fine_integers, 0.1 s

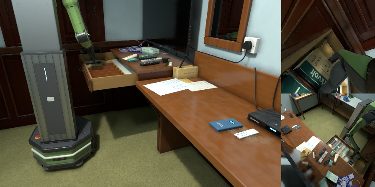R 438 -296 737, 9 -34 -94, 98 20 2, 89, tips 15 -6 124, 23 100 126, 6 98 126, -11 43 56. Base. Camera -1567 -406 1226, 90 -16 -39, -18 -98 0
43831,-29586,73743,18038,21912,-3013,8939,1547,-560,12405,2324,9972,12597,632,9786,12589,-1075,4312,5580,0,0,0

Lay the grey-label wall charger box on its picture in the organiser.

43837,-29645,73759,18015,21927,-2980,9252,1547,-860,12405,2324,10272,12497,632,10086,12589,-1078,4315,5573,15,0,4
